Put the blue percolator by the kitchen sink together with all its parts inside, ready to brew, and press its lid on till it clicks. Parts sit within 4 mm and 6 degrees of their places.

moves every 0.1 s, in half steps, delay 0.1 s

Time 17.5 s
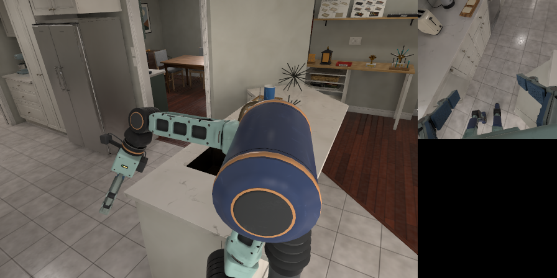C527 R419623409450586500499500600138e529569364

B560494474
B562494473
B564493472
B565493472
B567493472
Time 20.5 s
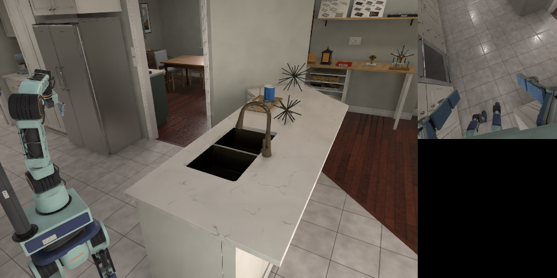C527 R278623575461586532563500577138e334569471

B557494475
B555494476
B554495477
B551495478
B548495479
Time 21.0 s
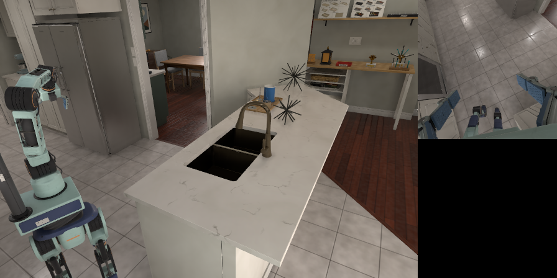C527 R269623604464587535570500571138e315569494

B545495481
B543496482
B540496483
B537496484
B534497485
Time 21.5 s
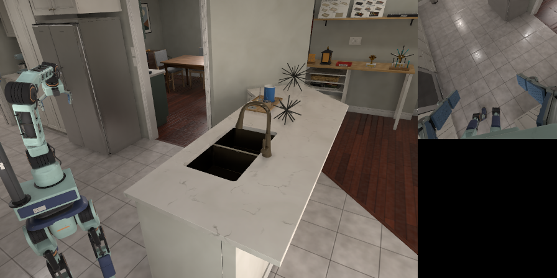C527 R264623627467587538575500566138e302569514

B531497487
B527498488
B523498490
B521498491
B518498493
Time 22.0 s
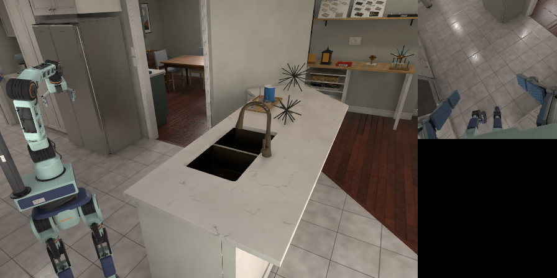C527 R261623642469587539578500562138e293569528

B514499494
B510499495
B506499497
B503500499
hold
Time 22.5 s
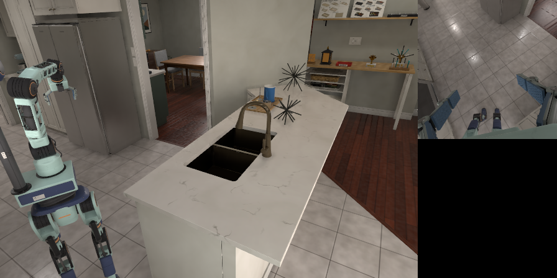C527 R260623649470587540580500561138e290569534

hold
hold
hold
hold
hold
hold
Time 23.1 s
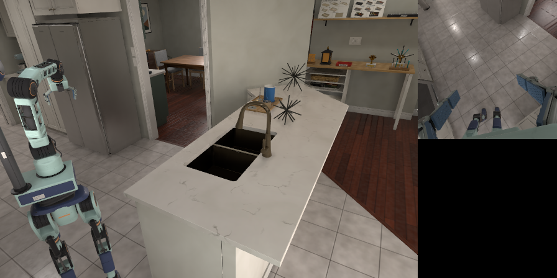C527 R260623649470587540580500561138e290569534

B503499498
B508498495
B512498492
B515497490
B518496488
B522495486
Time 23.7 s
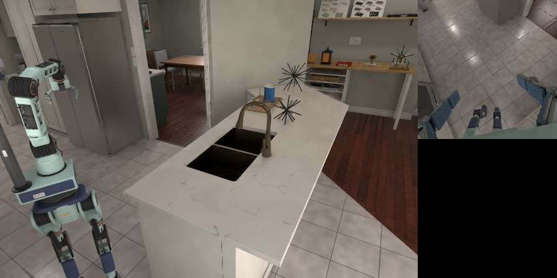C527 R261623654471586541581500559138e288569538

B525495484
B528494482
B532493479
B535492477
B538491474
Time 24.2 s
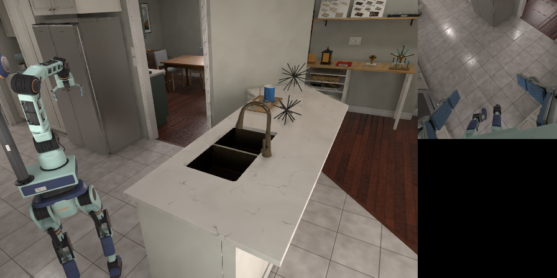C527 R264623668473586543584500554138e284569551

B541491473
B544490471
B548489469
B550488467
B552488466
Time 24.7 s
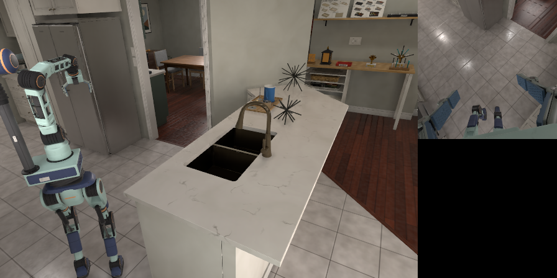C527 R271623692478586545590500544138e278569573

B555487463
B557487462
B559486461
B562485459
B564485458
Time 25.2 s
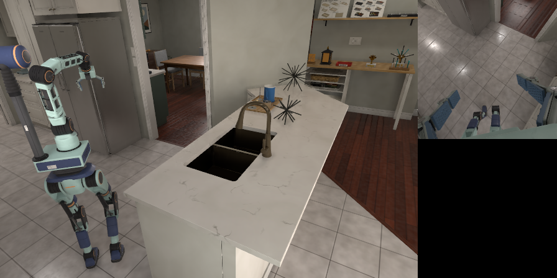C527 R283623721484586548595500531138e274569602

B565485457
B567484456
B569483454
B569483454
B571482453
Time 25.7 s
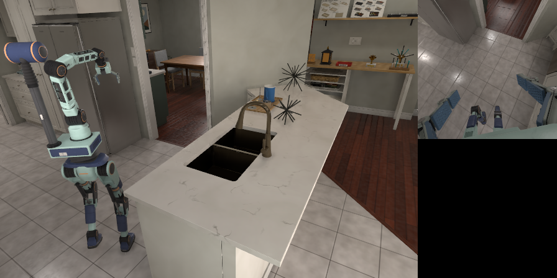C527 R303623754492587550599500515138e274569638

B572482452
B572482452
B574482451
B574482452
B574482451
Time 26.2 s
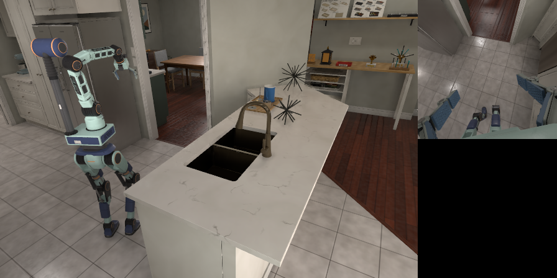C527 R331623784502586550600500497138e281569676

B573482451
B573482452
B574482452
B574482451
B572482452
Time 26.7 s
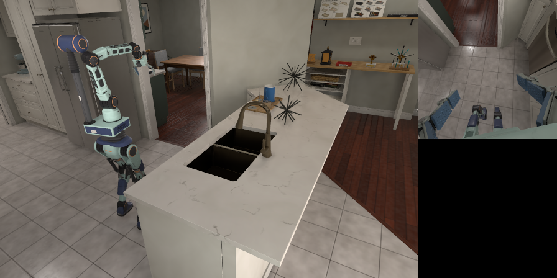C527 R364622810511586549598500479138e296569713

B572482452
B571482453
B569483454
B568484455
B568484455
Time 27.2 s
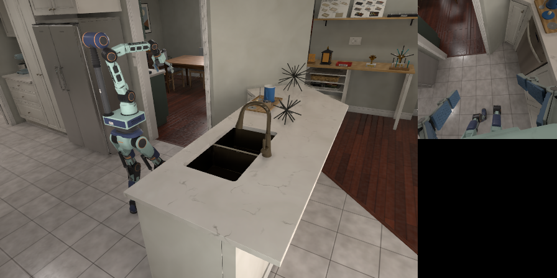C527 R401623830519587546592500461138e316569746

B565484457
B564485458
B562485459
B559486461
B557486462
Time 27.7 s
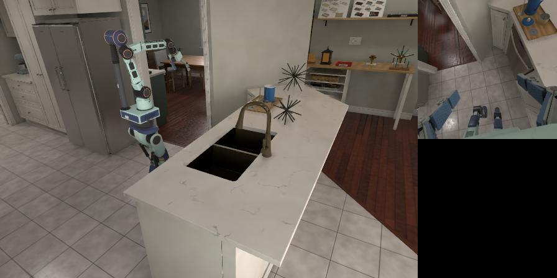C527 R437623841527587542585500447138e340569772

B555487464
B552488466
B550489467
B547489469
B545490470
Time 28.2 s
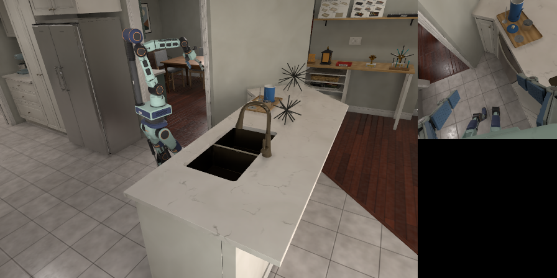C527 R468623845532587538577500436138e362569791

B542491472
B538492475
B535492477
B531493480
B529493481
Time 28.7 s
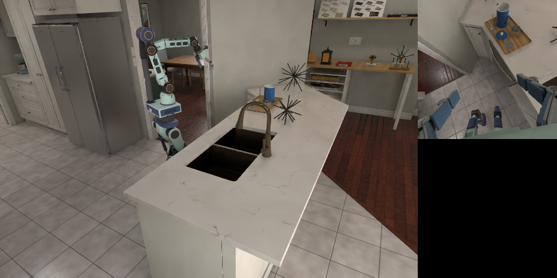C527 R491623846536587535570500428138e381569803

B525494483
B522495485
B518497488
B515497491
B511498493
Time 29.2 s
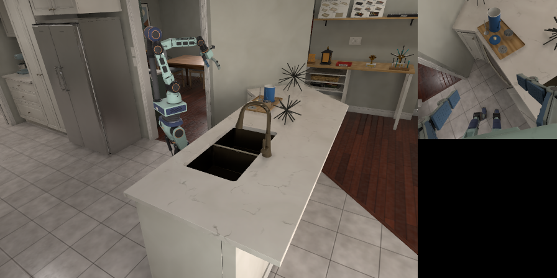C527 R506623845538587533565500424138e392569809

B508498495
hold
hold
hold
hold
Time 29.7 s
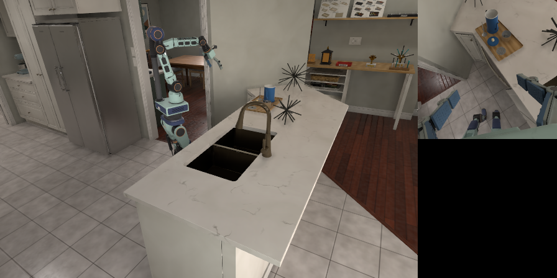C527 R509623845539587532564500423138e395569810

hold
hold
B504502498
B511506493
B519510488
B526513484
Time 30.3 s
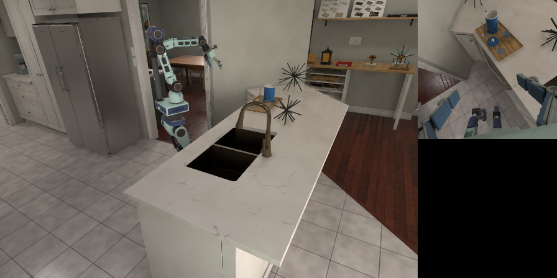C527 R510623845539586532563500423138e396569812

B533517480
B540520476
B546523472
B551525469
B556528466
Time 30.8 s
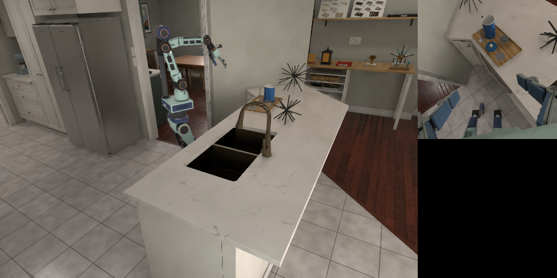C527 R523623856541586529557500418138e406569831

B559529465
B560530464
B562531462
B563531461
B563530462
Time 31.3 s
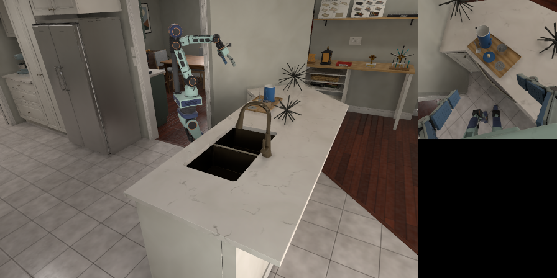C527 R546623870545586523545500411138e427569861

B561530463
B559529464
B555527466
B552526469
B546523472
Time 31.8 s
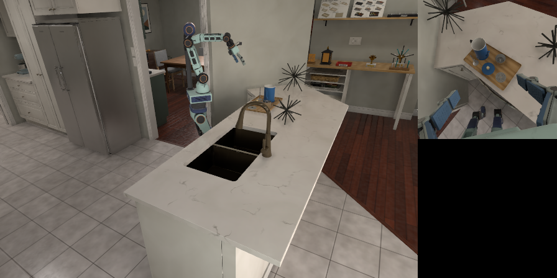C527 R571623881547587516533500405138e452569888

B540520475
B533517480
B527514484
B519510488
B511506493
